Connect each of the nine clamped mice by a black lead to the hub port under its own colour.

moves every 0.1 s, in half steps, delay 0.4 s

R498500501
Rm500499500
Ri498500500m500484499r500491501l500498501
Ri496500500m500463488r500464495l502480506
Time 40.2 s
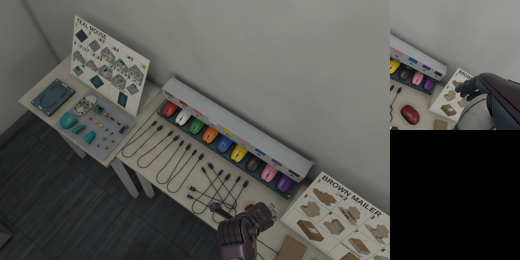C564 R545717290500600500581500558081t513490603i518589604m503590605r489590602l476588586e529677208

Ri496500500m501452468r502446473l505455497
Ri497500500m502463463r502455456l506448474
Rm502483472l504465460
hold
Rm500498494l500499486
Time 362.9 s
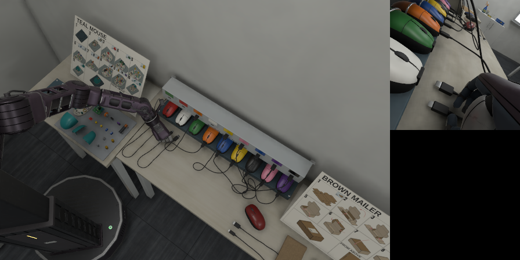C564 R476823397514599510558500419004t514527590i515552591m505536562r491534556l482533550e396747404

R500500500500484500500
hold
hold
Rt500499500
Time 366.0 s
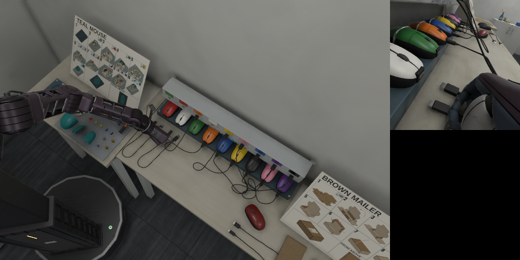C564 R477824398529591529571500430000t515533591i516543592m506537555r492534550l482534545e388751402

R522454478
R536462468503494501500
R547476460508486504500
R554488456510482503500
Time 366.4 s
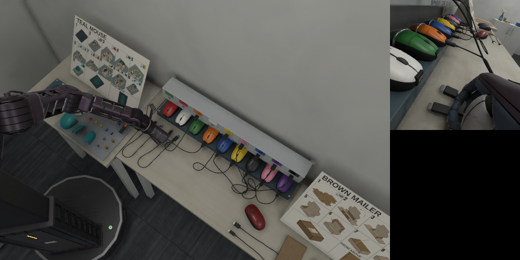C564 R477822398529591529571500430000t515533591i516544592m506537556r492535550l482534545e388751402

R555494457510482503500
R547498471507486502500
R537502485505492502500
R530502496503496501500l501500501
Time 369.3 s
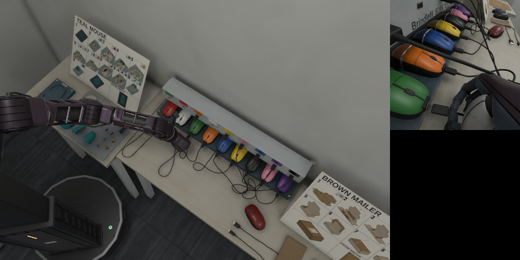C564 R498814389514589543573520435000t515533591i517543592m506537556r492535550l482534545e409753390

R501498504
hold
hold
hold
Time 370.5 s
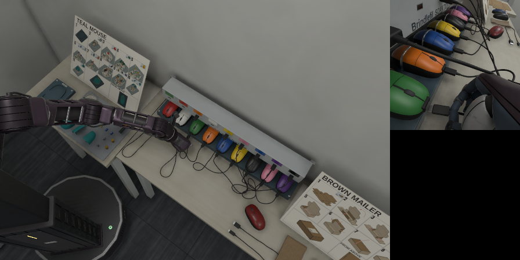C564 R498814389514589543573520435000t514533591i517542591m506537557r492535550l482534546e408753390

Rl500500501
hold
R497498499504502499500
R497498499509504497500
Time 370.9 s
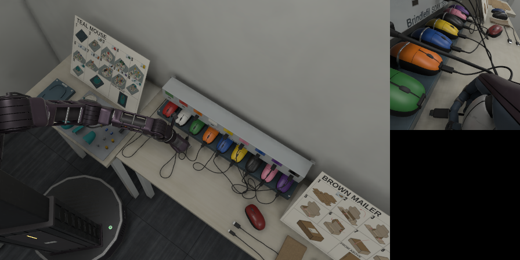C564 R497815388514589543573520435000t514533591i516542592m506536557r492535550l482534545e408754389

R497498497518508496500
R497498497523512494500
R496498495528514490500
R496498495530516489500
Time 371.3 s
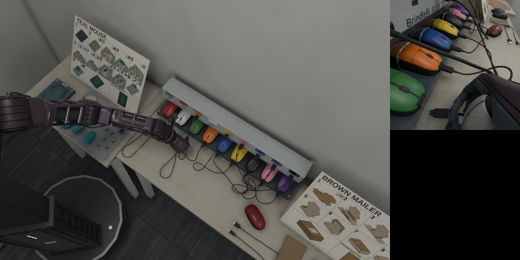C564 R497815388514589543573521435000t514533591i516542592m506536557r492535551l482534546e408754389

R496498495530516489500
R496500499528514490500
R498500501523510492500
R502500506513506495500
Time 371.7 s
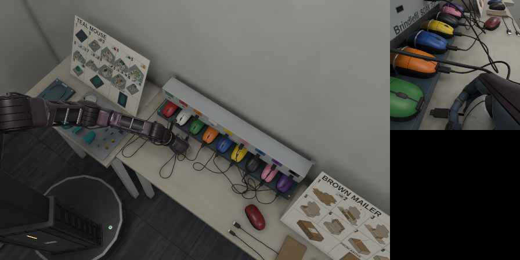C564 R497815388521582554569527433000t514533591i516542592m506536557r492535551l482534546e406755388

R502498506508504497500
R502498506
hold
hold
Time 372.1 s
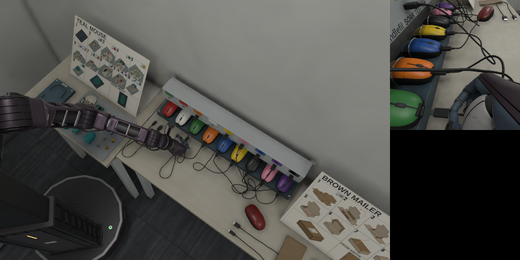C564 R497814388531569565565535432000t514533591i516542592m506536557r492535551l482534546e404757387

hold
R501500502506496504500
R504502505511494507500
R506500506508494506500
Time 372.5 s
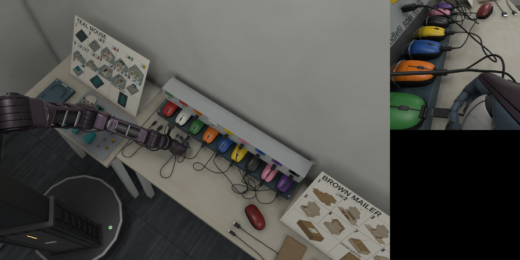C564 R497814388533567567564536432000t514533591i516542592m506536557r492535551l482534546e404757387

R505498507
R503498508
R503498508
hold
hold
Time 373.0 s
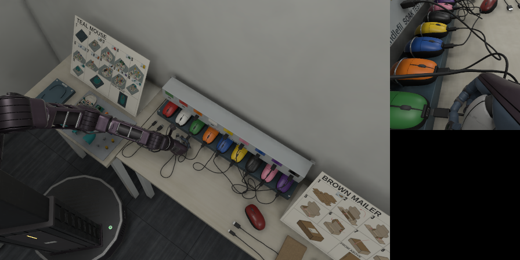C564 R498814389529565571565541436000t514533591i516542592m506536557r492535551l482534546e406757385

hold
Rt501504498i501497498
R499502504507498495500t501505498i501496498m500501499r500500499l500500499
R500504506517496488500r499500498
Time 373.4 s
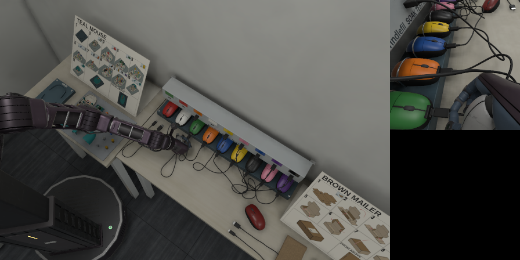C564 R499814390528565571565541436000t514533591i516542591m506536557r492535551l482534546e407756385

R500504506524498483500m500501498l500500498
R501502508526502483500
R502502512524504483500i500496498r500501499
R503502516521504486500
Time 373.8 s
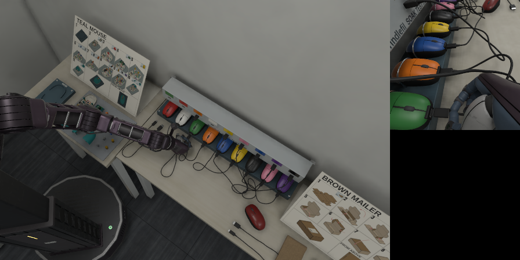C564 R499814390528564572566542437000t514533590i517542591m506537557r492535551l482534546e407756384

R504502518516504490500
R505500520511506494500
R505500520
R505500521
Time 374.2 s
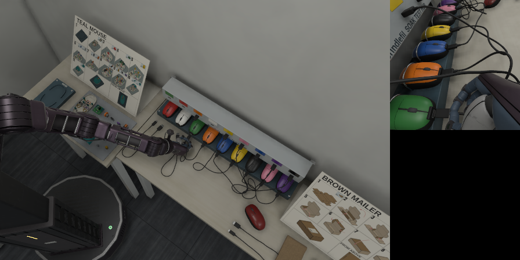C564 R499814391535549580570543443000t514534590i517541591m506538555r491535549l482534544e405760379

R504500518
hold
hold
R500502519
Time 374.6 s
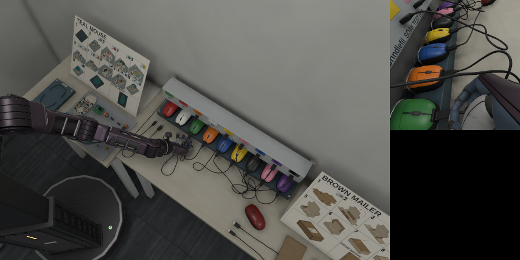C564 R500814392540541582570545444000t514534590i516542590m506538555r491536549l482534544e405760377

hold
R499504522
R499504522
hold
hold
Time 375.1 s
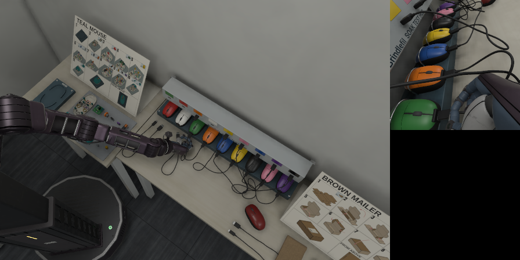C564 R500814392540541582570544444000t514534590i516542590m506538555r491536549l482534544e405760377

hold
hold
R500500511t501502500i500498500
R498498501500500500500t500496501i499505501m500500502r500499502l500500501
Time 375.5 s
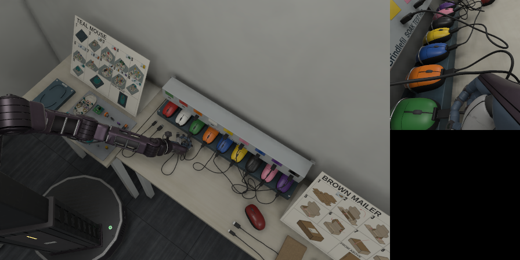C564 R500814392540541582570544444000t514534589i516542590m506538555r491536549l482534544e404760378

Rt500489501i498514502m499499506r500499503l500499503
R499498498t500486502i498517502m500499504r500498506l501498504
R498492494i498517502r500499505
R496486489t500494500i499508500m500500502r500499505l501499502e498500507
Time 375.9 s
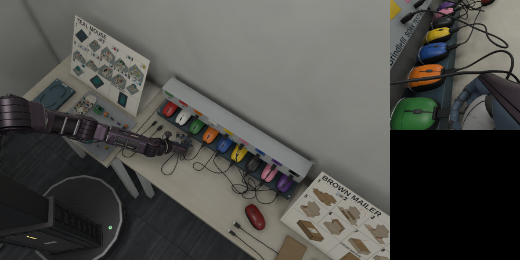C564 R500814392540541582570544444000t514534589i516542590m506538555r491536549l482534544e404760378

R492472484497498499500i499502499m500500504l500500501
R488462483491496499500t500500499i500499500r500500501l500500501
R481464490471488497500m500500502
R473476503452480496500
